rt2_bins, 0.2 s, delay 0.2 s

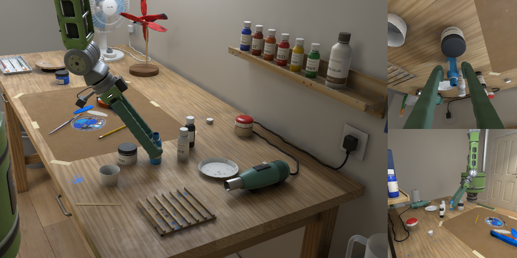R 623 231 59, 53 -23 -82, 38 92 -1, 54. Camera 122 -788 641, 48 77 -42, 86 -51 5

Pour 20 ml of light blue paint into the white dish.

0 129 128 127 128 128 128 164
